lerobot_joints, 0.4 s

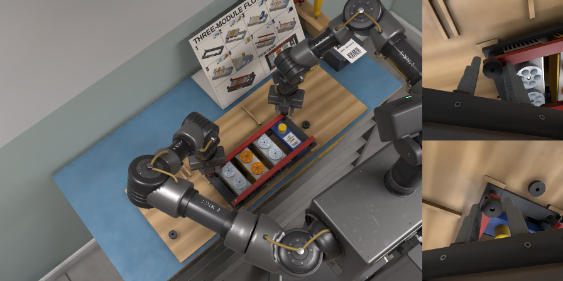R joints 101 6 -125 95 -56 8 46, 513 -87 80, 0 0 -100, -75 -66 0, 35. L joints 96 32 -117 107 -66 -2 -42, 490 241 79, 0 0 -100, -43 -90 0, 35. Torso joints 772. Base. Camera -57 468 1499, 40 -18 -90, -57 -82 -9
{"right_j1.pos": 100.9, "right_j2.pos": 6.1, "right_j3.pos": -125.1, "right_j4.pos": 95.0, "right_j5.pos": -55.7, "right_j6.pos": 8.1, "right_j7.pos": 46.4, "right_grip.pos": 32, "left_j1.pos": 96.5, "left_j2.pos": 31.8, "left_j3.pos": -117.1, "left_j4.pos": 107.5, "left_j5.pos": -66.0, "left_j6.pos": -1.8, "left_j7.pos": -41.7, "left_grip.pos": 32, "t1.pos": 772.0, "forward.pos": 0.0, "left.pos": 0.0, "turn_left.pos": 0.0}

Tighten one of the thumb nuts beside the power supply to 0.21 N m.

{"right_j1.pos": 103.3, "right_j2.pos": 4.7, "right_j3.pos": -129.2, "right_j4.pos": 95.8, "right_j5.pos": -51.2, "right_j6.pos": 9.4, "right_j7.pos": -3.0, "right_grip.pos": 32, "left_j1.pos": 94.2, "left_j2.pos": 32.8, "left_j3.pos": -113.0, "left_j4.pos": 107.2, "left_j5.pos": -69.2, "left_j6.pos": -2.6, "left_j7.pos": 8.3, "left_grip.pos": 32, "t1.pos": 771.0, "forward.pos": 0.0, "left.pos": 0.0, "turn_left.pos": 0.0}
